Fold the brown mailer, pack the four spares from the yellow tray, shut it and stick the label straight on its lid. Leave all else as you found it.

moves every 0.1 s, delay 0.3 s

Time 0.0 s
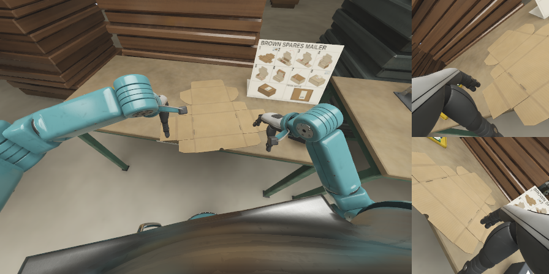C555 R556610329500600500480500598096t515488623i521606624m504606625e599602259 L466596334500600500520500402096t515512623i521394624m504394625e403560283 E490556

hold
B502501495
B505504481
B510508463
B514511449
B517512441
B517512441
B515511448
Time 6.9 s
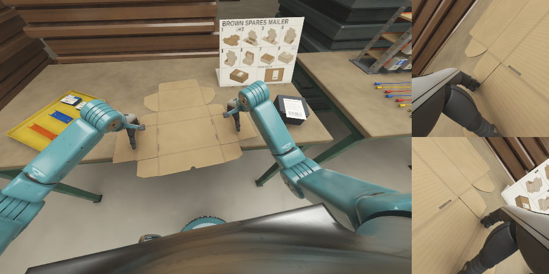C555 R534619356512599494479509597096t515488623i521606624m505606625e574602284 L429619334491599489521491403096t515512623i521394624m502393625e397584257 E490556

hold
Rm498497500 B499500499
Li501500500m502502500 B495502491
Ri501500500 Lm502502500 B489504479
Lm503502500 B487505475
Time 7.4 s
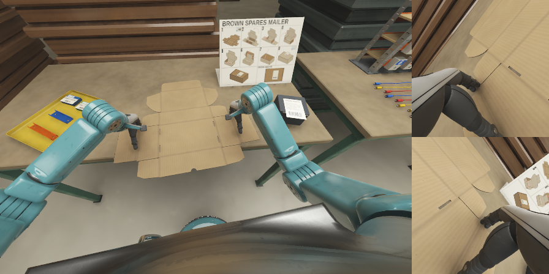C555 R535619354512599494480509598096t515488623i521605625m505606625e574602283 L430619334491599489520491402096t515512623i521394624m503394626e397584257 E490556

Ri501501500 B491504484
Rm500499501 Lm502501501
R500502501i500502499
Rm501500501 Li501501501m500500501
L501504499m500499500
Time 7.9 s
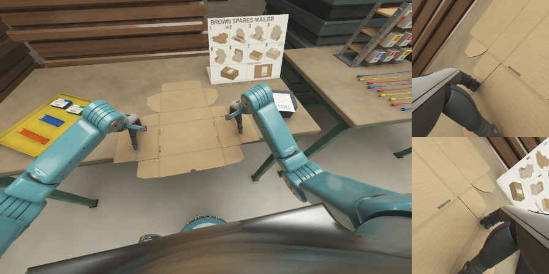C555 R535619354512599493480509598096t515488623i521605625m503605625e575602284 L430619334491599489520491403096t515512623i521394624m505396625e397585258 E490556

Rm502502500 Lm500498500
Rm502503500
Rm502504500 Lm500497500
Li500499500
Rm501504499 Lm499496500
Rm501504499
R498495501500500500500t500503501i500491501m500498499 L498495503500500499500i500499500m499496500
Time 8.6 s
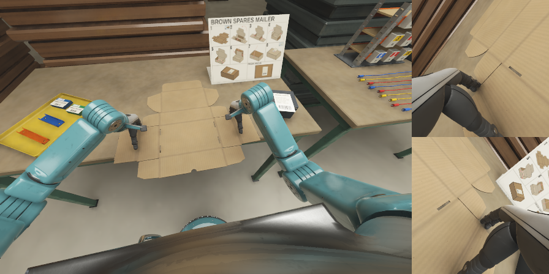C555 R535619354512599493480509598096t515488623i521606624m504605626e574602284 L430619334491599489520491402096t515512623i521395624m505396625e397585257 E490556

R492476502501501502500t500509501i500490501m500491500 L491479510501499495500
R483462500503502505500t500511501i500491501m500487500 L485467518502498491500m500499500
R472470490506504509500t500506500i500494500m500494500 L485472522504497487500m500501500
R464485481510505512500t500504500m500495500e491508489 L487482525506496484500
R460493477511505513500t500504501i500495501e496512481 L488488526507496483500
R462496477512505514500t500502500i500499500m500499500e500510481 L489490526508496483500m500501500
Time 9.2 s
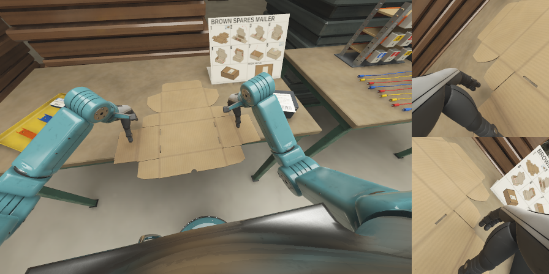C555 R528608353505600498483503599082t515498624i521595625m504596625e569601286 L426609340503600493522492403096t515512623i521395625m504392625e395581259 E490556

R466498477512505514500t500503500i500498500m500499500e503511478 L489492525508495483500
R472500477511505514500t500508500i500495500m500497500e501513472 L490495523508495483500
R477502478511505514500t499500500i500501500m500498500e500514466 L491499521507495483500
R481503479511505515500t500499500e505512466 L491504519507495484500
R484504479511505514500e511508469 L492507517508496484500
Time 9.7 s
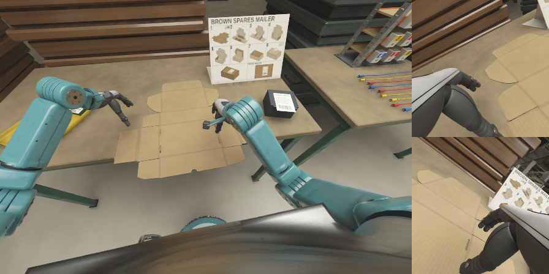C555 R509605341481596520495479598074t515503625i521590625m504594625e569607275 L421604354534594508528498404096t515512623i521395625m504393625e395581259 E490556

R486505479511505514500e511507468 L493509516508496483500
R487506479512506514500t500499500e507507462 L492511515507495483500
R489507480512506514500 L493512515507495483500
R490507480511505514500 L494513515507495483500
R491507480511505514500 L494513515507496483500
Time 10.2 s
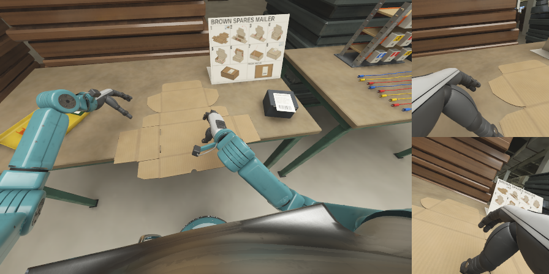C555 R500607331460582541513460591075t515502625i521592625m504592625e573612256 L417606364560577523535501406096t515512623i521395625m504393625e399585259 E490556

R491507480512506514500e503499469 L493513515507496483500
R492507482510505512500e505498481 L493512515507495483500
R495504490506502507500 L494513515507495484500
R498504497 L495512513506496486500
R500513501500500501500 L497507508504498492500
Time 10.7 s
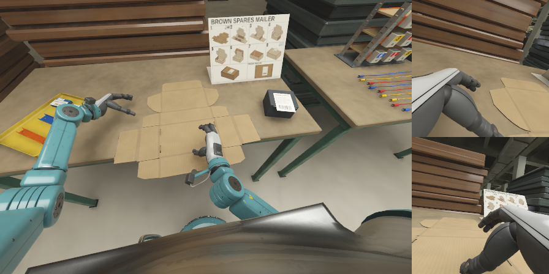C555 R494610321447560560532449580076t515501625i521592625m504592625e574612239 L414612372578550537543500410096t515512623i521395625m504393625e406588263 E490556

R501521501 L504502504
R501520500 L520501505500501500500
R501515500 L535503508499503499500
R500509501 L542503511499504499500
Rt497497499 L542502511499503499500
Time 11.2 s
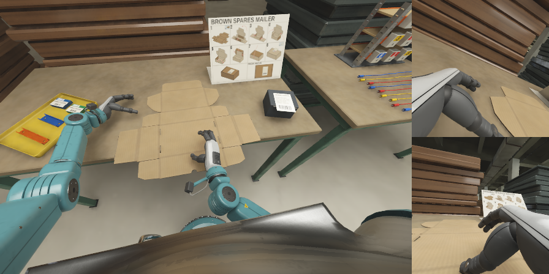C555 R494616320445557561534448579074t517503625i521592625m504592625e576612237 L417615377583537542545500411096t515512623i521395625m504393625e412587269 E490556

R500501500 L541502511500503499500
Rt496496499e503500507 L536503509500503499500
Rt496495499e510500520 L521502506
Re514499532
Rt495495499e515497537
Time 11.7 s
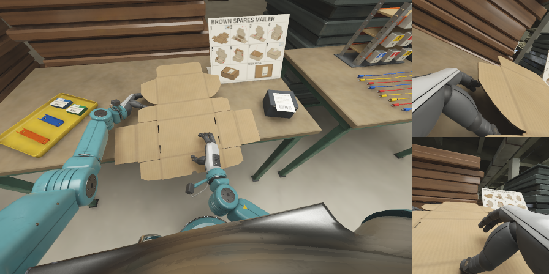C555 R494618320445557561534449579073t517504624i521592625m504592625e576612238 L438616382586536536539498408096t515512623i521395625m504393625e422587274 E490556

Rt496495499e513495538
Re511493538
Rt496496500e508491538
R498494501500501500500t496491499i500505500m500505500e502493529
R496482503499502502500t496490499e494498516
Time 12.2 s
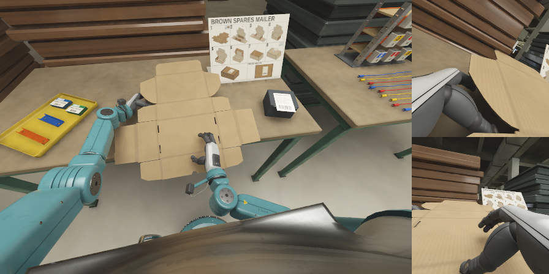C555 R494618320445557561534449579076t515501624i521592625m504592625e583610256 L440616383586536536539498408096t515512623i521395625m504393625e422587274 E490556

R490480506497505507500t498492499e482504505
R483490509495508512500t501499500e472507499
R479499510495509515500t503504501e466507497 L500500499500500498500
R479502510495510516500t503505501e467504501 L500501497500500494500
R479503511495510516500e466503502 L500502497500499494500
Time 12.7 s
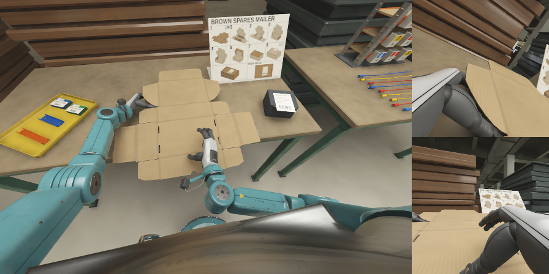C555 R490612322444554563545456578091t512491623i521597625m504597625e576610263 L440616383586536536539498408096t515512623i521395625m504393625e422587274 E490556

R479503511495510516500
R479506510494509515500
R479509509494509515500
R484516507496507512500
R492523504498504506500
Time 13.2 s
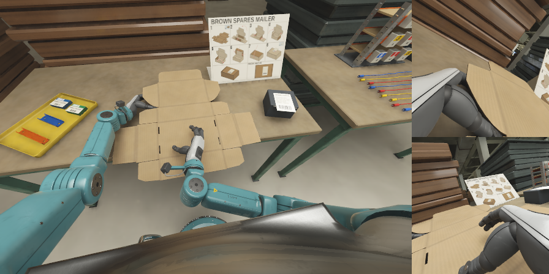C555 R478613328442544568568480571086t515495624i521597625m504597625e558611262 L440616382588530537540496408096t515512623i521395625m504393625e423588274 E490556

R498525501
R500523500
R500520501m495498501 L500499501t505502500
Rt493500500m494497501e502500503 Lt507502500
Rt490500500m492496502 Lt508503500
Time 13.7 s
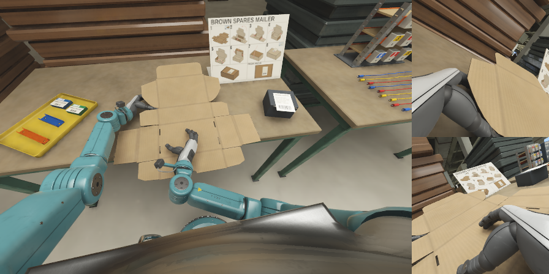C555 R473621330442539571574490566087t521496624i522597625m509600624e551611260 L440617382588530537540496408096t511511623i521395625m504393625e423588274 E490556

Rt488499500m491495502
Rt486499500m490495502 Lt509502500
Rt484499499m490494502 Lt509502500
Rt483499498m490494501
Rt487499499i499499500m492497501 L501496498497501497500t508502500
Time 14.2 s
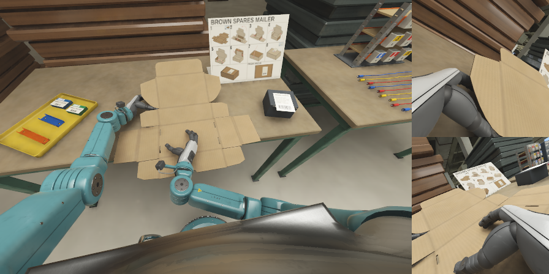C555 R473621330442538572574489566087t523497625i522597625m509600625e551611261 L440616382588530537540497408096t513512623i521395625m504393625e423588274 E490556

Rt492504501i499497501m495496501 L504490493496502494500t508501500
R501515501t493506501i500496501 L507484486497504494500
Rt493504501i500498501 L510481482500506497500
Rt492506500i500498500 L512482478503508499500
Rt492508500i500497500m494494500 L514485474505510501500t507505499
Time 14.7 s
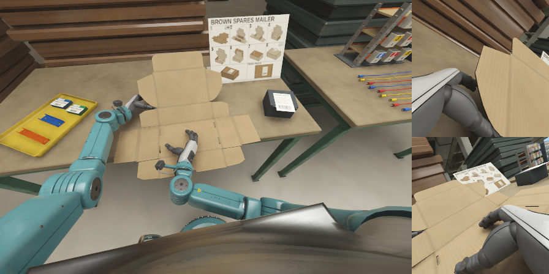C555 R473621330442538572574489566085t523498625i521595626m510601625e551611261 L441612378591525534536493407096t515510624i521395625m504393625e421591270 E490556

Rt492510501i500496501m494493501 L513491472504510502500t505506498
Rt491509501i500498500m494493501 L512497471502509504500e488509479
Rt491505501i500501500m493494502 L509502472500506505500t501507498
Rt491501500i500503499m493495501 L507507474499503505500t500507498
Rt491499499i500504499 L505510479499501505500t499508497
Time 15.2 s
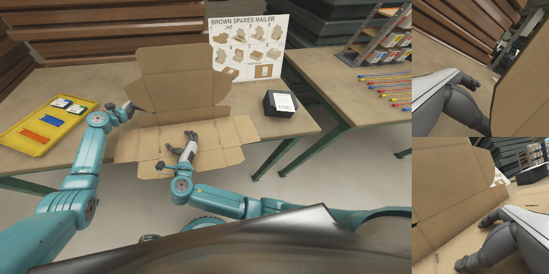C555 R473622330442538572574489566079t525501625i521590627m511601624e551611261 L448605364594527521522500402096t520510624i521395625m504393625e417598259 E490556

Rt491498499m493496501 L504511484499500504500t497508497
Ri500503500 L502511489499500503500t496506498
Rt491498500 L502510491499501503500t495505498
Rt491497500i500503500 L502509494t494505498
Lt492506498
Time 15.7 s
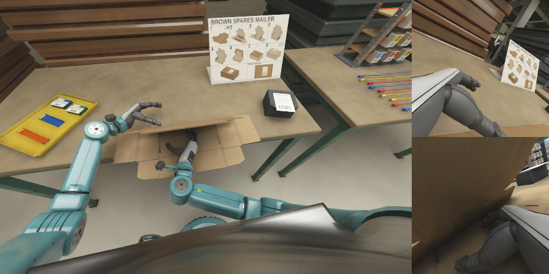C555 R473622330442538572574489566081t525501625i521594626m511601624e551611261 L451609353592534518520500402096t521513623i521395625m504393625e414601249 E490556

Lt490508497
Lt488508497
Rt491496499 Lt487509496
R501507501 Lt486509496
R501498500 Lt485510495
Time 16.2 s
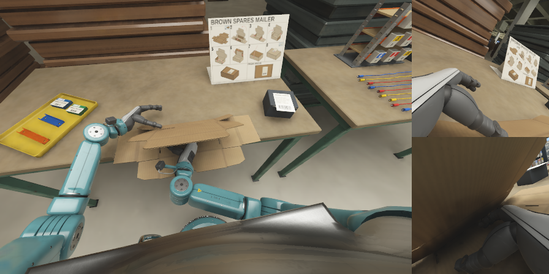C555 R473622330442538572574489566082t525501625i522595626m511601624e551611261 L451610352592536517519499402096t522510624i521395625m504393625e413602248 E490556

R509491497497500500500 Lt484510495
R522487493498500500500t494498500 Lt483508495
R536488495e534503496 Lt482505496
R547493499t499499500i500501499e545501497 Lt498498501
R553499503e551497497 Lt508494504
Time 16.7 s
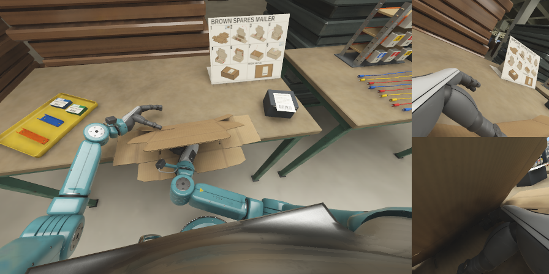C555 R478618329442540571574491566085t516497624i522596626m504598625e555612259 L452611351592536517518498402096t510518620i521395625m504393625e414602247 E490556

R554500504e552494497 Lt510494504
R553500505e551490497
R553501506e551486497
R553500507e550482497
R553500507e549478497
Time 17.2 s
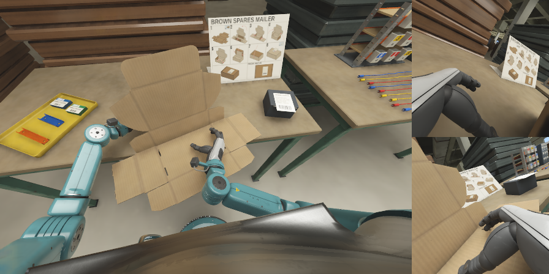C555 R505616330442541570574491566086t515496624i522597625m504597625e582610258 L452611351592536517519500402096t514513623i521395625m504393625e414602247 E490556

R552500508e548473498 L501503498500500502500t501500500
R552499510e546469499 L502508494501500505500
R552499512e543466500 L503513492502500508500
R552499513e539464498 L504515492503499510500
R539499510e526473496 L504515494505499513500
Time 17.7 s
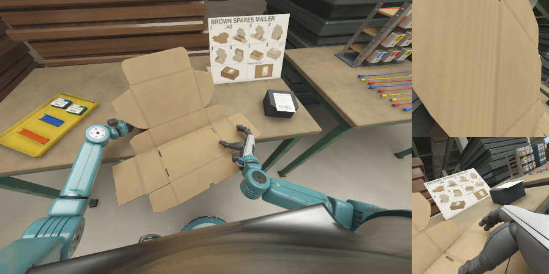C555 R533616335442541570574491567086t515496624i522597625m504597625e608597257 L452613350590539517519501402096t515512623i521395625m504393625e414602246 E490556

R518499504 L505514495506499515500
L504510496505499511500
hold
L501504499501500502500
L501503500t495499500
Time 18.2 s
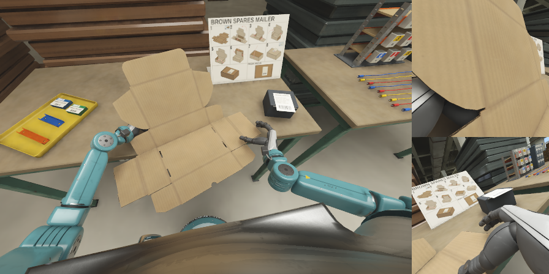C555 R548616339442540571574491566086t515496624i522597625m504597625e620586256 L454620348580556523519513403096t518513623i521395625m504393625e414604241 E490556

Lt494499500
Lt493499500
L500500501499500497500t492499500
L498495503497500492500t492499500
L497491505496501489500t492499500
L496488505496501488500t498500500
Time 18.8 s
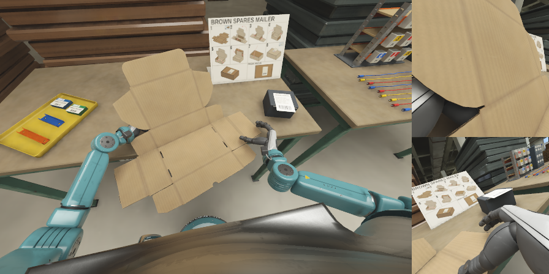C555 R548616339442541571574491566086t515496624i522597625m504597625e620586256 L454620347579557523518513403096t519512623i521395625m504393625e413604242 E490556

R487501497e489513495 L495485507496501488500t503500500
R468502492e474529494 L495482512497500487500
R455501489e463536496 L496485511498500490500t503500500
R451501489e459534499
R450501489e456530500 L500498501
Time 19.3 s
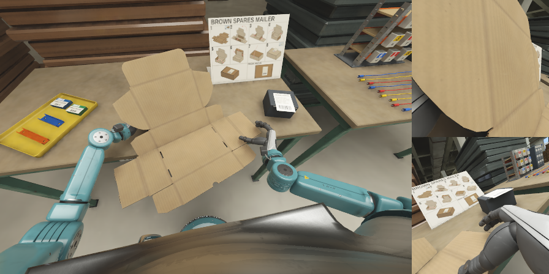C555 R544616338442541571574491566086t515496624i522597625m504597625e614592255 L452614350589541518519502402096t513512623i521395625m504393625e413602247 E490556

R450500491e454526501
R450500493e453522502
R450500494e452518503
R450500494e452515504
R450500494e452511504
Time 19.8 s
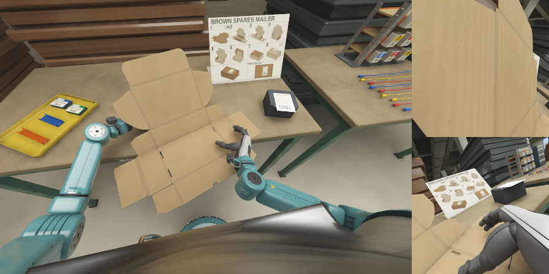C555 R518616332442541571575491566086t515496624i522597625m504597625e591607254 L452610352592535517519500402096t515512623i521395625m504393625e414601248 E490556

R450499495e454506509
R450499495e454503510
R450501498e454500508
R450502502e453497507
R464504504e465496506
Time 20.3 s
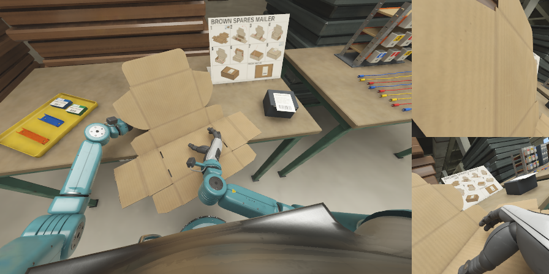C555 R491616329442540571575490566086t515496624i522597625m504597625e565612257 L452610352592536517519500402096t515512623i521395625m504393625e414602248 E490556

R484509503e485498503
R497515502e498499501
R500520501e501500500
R500518500
Rt496500500
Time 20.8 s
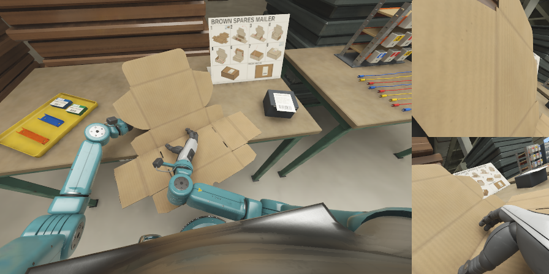C555 R474619329442541571575491566086t515496624i522597625m504597625e551611259 L452610352592535517519500402096t515512623i521395625m504393625e414601248 E490556

R501513502t492499500m495499501 Lt501501500
Rt490499499m494498501
Rt488498499m493498501
Rt487498498m492498501
Rt485498499 L499501502
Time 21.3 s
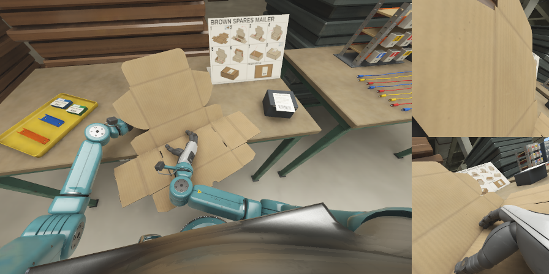C555 R473621330442538572574490566086t523497625i522597625m509599624e551611260 L452610353592536517519500402096t515512623i521395625m504393625e414602249 E490556

Rt484498499m491497502 L499502503
Rt483498499
Rt482498498m491497501
Rm492497501
Rt481498497m492497501
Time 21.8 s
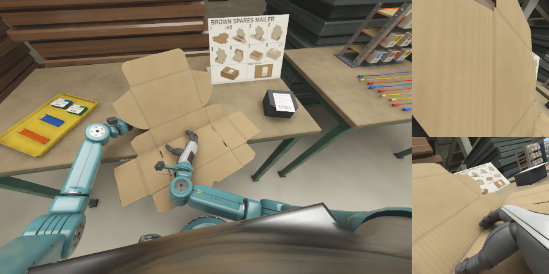C555 R473621330442538572575490566086t521497625i522597625m507599625e551611260 L451611353592536517519500402096t515512623i521395625m504393625e414602249 E490556

R501514502t481498497m491496501 L499501502
R500512505496501499500t480498497e498499504 L497501505500498499500
R500511509496503499500t480498497m491496501e495497510 L494501508499496498500
R498512514497505498500t481500497m491497501e491495516 L490502513499494497500
R497513520497507498500t482502498e485492520 L487502518499492496500
R497514525497510498500m493500501e480489522 L484503524498489494500
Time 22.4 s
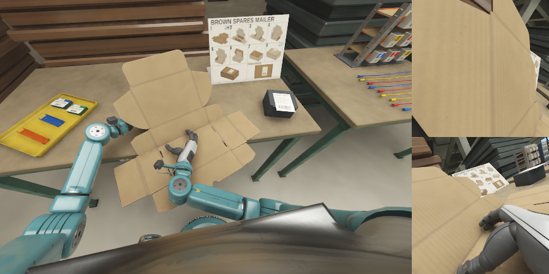C555 R473620331444538573577491564088t516493624i522597625m504596625e550611262 L450611354592534520521499402096t515512623i521395625m504393625e414602250 E490556

R498515528497512498500t484505499m494502501e476486522 L482502528498488493500
R498516530497512498500t486507499m494505500e474484522 L483503531498489494500
R499516530497512498500m495507500e473482521 L486502533498491495500
R501516526497511498500t487508499m495508500e476482518 L494502532498497497500
R502516522497510498500t488508500m495509501e480483515 L501502528499504500500
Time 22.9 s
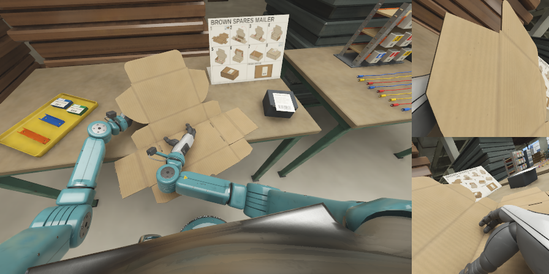C555 R471619342456538581586491550088t512492623i522597625m503591626e539605273 L442611367590526535538494408096t515512623i521395625m504393625e417600256 E490556

R503515518498508498500t488508500m495509500e484486511 L504502522499506501500
R504515514498506498500t488508500m495509500e488490507 L503502516499504500500
Rt489507500m495509500
hold
R506514505m494508499 L500502502
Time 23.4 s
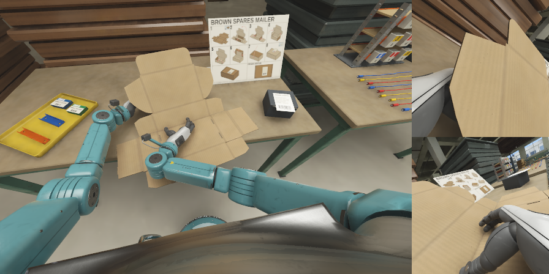C555 R470619350467538587592492538085t513496624i522597625m504596626e530597280 L442611379592524532535491407096t515512623i521395625m504393625e421590271 E490556

Rt489505499m494508499
Rt489504499m494509499
L500501502
Rt490504499
R506514505e498497504
Rm495510499e499493510
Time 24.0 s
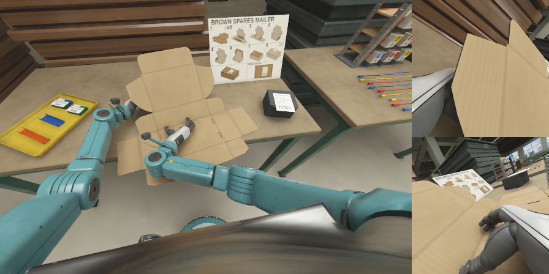C555 R470619350467538586592492538085t514497624i522597625m504596625e529597280 L442611379592524532535491407096t515512623i521395625m504393625e421590272 E490556

Re500491514
Rt490503499e499491513
R506512506495504497500e496490511 L500502502500500500500
R506509508491507495500m494509499e490489508
R505507509488509495500t490503500e485487505
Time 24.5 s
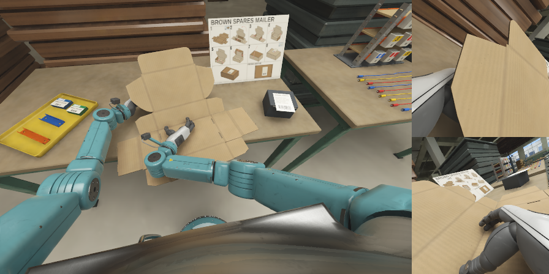C555 R470620350467538586592492539085t515497624i522597625m505597625e530594285 L442611379592524532535491407096t515512623i521395625m504393625e421590272 E490556

R504507508488510495500e482484504
R504508506488510495500t491503500m494504499e480482504
R503508507488509495500m495501500e480481503
R503509507487509496500t492504500m496499501e479479502
R503509507487509496500m496498501e478475503
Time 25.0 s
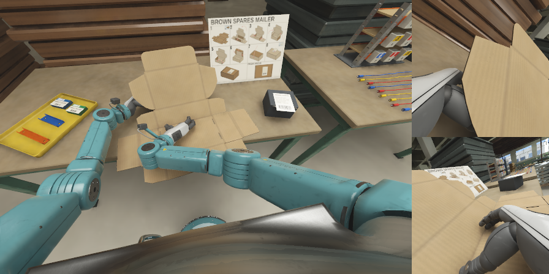C555 R470619353479553582595492529091t514495624i522597625m503604625e524586289 L442611379592524532535492407096t515512623i521395625m504393625e421590272 E490556

R504510505490508496500t493505500m496496500e481477504
R505510504494506497500t494506500m496495500e487486501 Lt500501500
R505511504497504498500m497494500
Rt495509501m497494501
Rm497494501 Lt500502499
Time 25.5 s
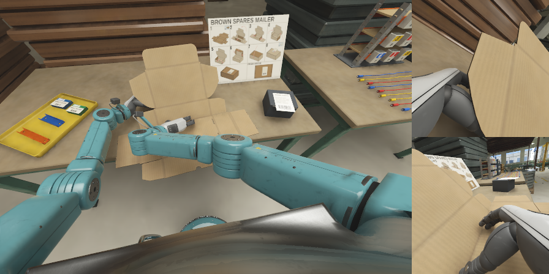C555 R471619354488566575597493522092t513493624i522597625m503603625e518577293 L442611379592524532535492407096t515511623i521395625m504393625e421590272 E490556

R504505498500501499500t496510502i500501501 L496501498500497500500t500503499
R506494490502498500500t497511502m498493501 L490501491499492500500
R507489481506495501500 L490500488499491500500
R506492476510492502500t501502500m501498500
R506499475512490503500t504495500m502502500e528525495 Lt501500500
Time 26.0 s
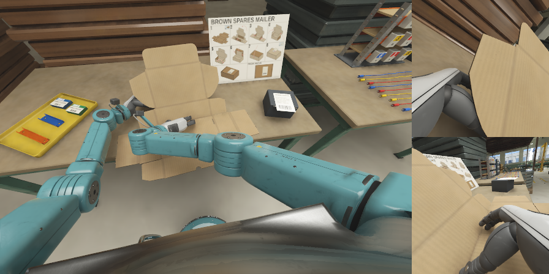C555 R472618352487565575597493523084t511499625i522599626m501598625e521578293 L440611377590524537540491409096t515512623i521395625m504393625e420593266 E490556

R506502476512489504500t505494499m503503499e528529488
R507502476512489504500t504495499e527527488
R506502475512489504500m501501500e525522489
R506504476512490504500e524520488
R506504477511490504500t500499500e522518486
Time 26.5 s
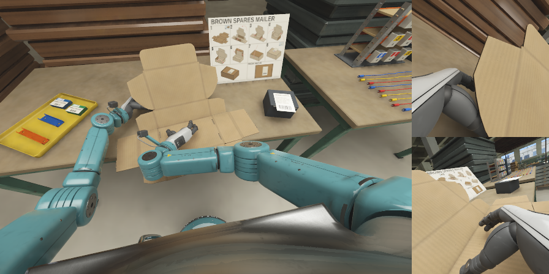C555 R475615339469547583592493539086t514497625i522598626m504598625e536591292 L439611376588524541544491411096t516513623i521395625m504393625e419595263 E490556

R505507480509492503500e518516485
R504510486e511514484 Lt499499500
R502514493e505513483
R500517498500500500500e502511482
R500515499e501508486 L502497496501501500500
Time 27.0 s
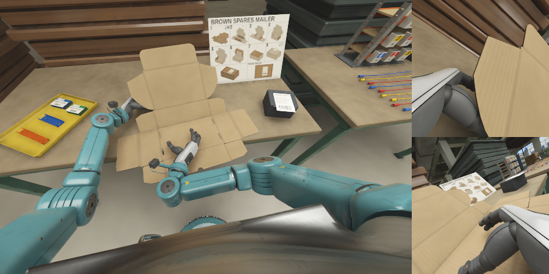C555 R477617328454531583586491551088t515495624i522598626m504598625e546600285 L439611376588524541544491411096t516513623i521395625m504393625e419595263 E490556

Re501504493 L506492489503504501500
R501509501t495499500m497499500 L510489483504506502500t501501500
Rt493499499m495498500 L513488479505508502500
Rt492498499m494498500 L514492476504509502500
Rt490498499 L513497475502508504500
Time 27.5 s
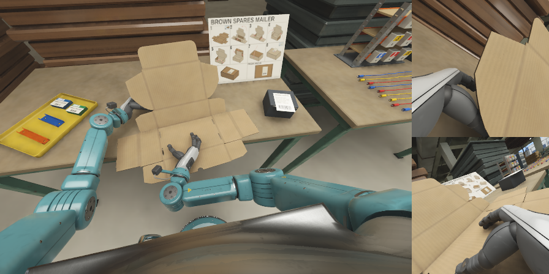C555 R477621328454530584586490551088t521496625i522598626m509600625e547603280 L441607372590524537540495408096t515511623i521395625m504393625e418597260 E490556

Rt489498499m493497500 L512502475500506505500t500503499
Rt488498499m492497500 L510506476499503505500
Rt487498499 L508510478498501505500
Rt487498499m493496501 L507513481498501505500t498504499
Rt486498499m493496501 L505514485499501504500
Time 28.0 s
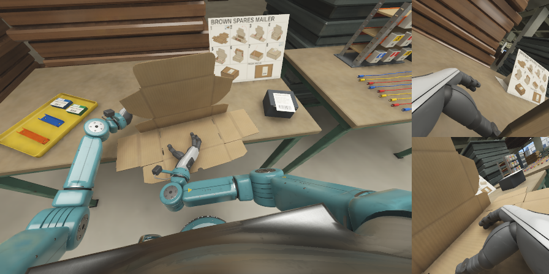C555 R477621328454529584586491551088t520496625i522598626m508600625e547603280 L448606358591530528529500404096t517511624i521395625m504393625e415601250 E490556

Rt486498498m492496501 L504514489499500504500t497504498
Rt490498499i499501500m494497501 L504513492500500505500
Rt495503500i499498500m496497500 L506513493501501506500t494506498
Rt496509501i499495501m497496500 L506512494501501506500t490508497
Rt496512501i500493501m497495500 Lt487511497
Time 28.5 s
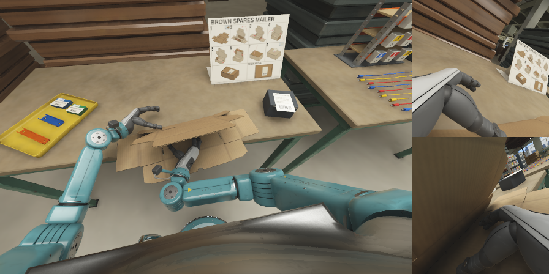C555 R477621328454529584586490551088t519496625i521599626m507599625e547603280 L450612351588538527529500404096t522508624i521395625m504393625e414604243 E490556

Lt486514495
Rt495507501 Lt484516494
Rt495502500i500501500 Lt482518493
R500508502t494498499i500503499m495496500 Lt480519492
R500510502t494496499i500504499m495497501e500503494 Lt478520491
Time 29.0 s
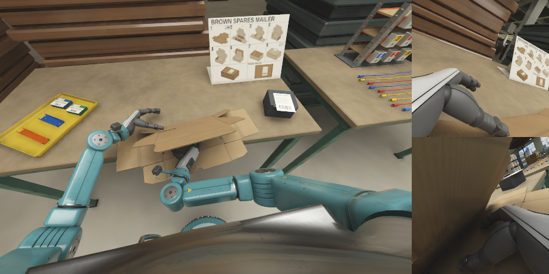C555 R477621328454530584586490551077t521504626i521592627m509600625e547603280 L450613350587541527529502404095t527504625i521395625m504393625e413604242 E490556

R500511502e501504493 L504509496500499505500t476521490
Rt494495499 L503513492499497510500t475521489
Rt493494499m495498501 L503515490498497515500t473521488
Ri500502500 L504515491499499518500t471522487
Rt493493499 L505516492500501516500t470524486
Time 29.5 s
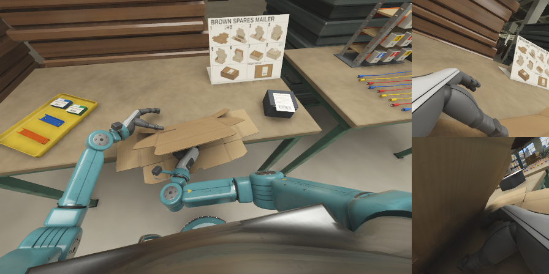C555 R477621328454529584586490551079t522504626i521595626m510600625e547604279 L450613350584546529532502405096t525506625i521395625m504393625e413604241 E490556

Rm494498501 Lt466525485
Ri500502499 L506518494501502506500t463524485
Lt460524484
Lt459522484
L505519494t459522484
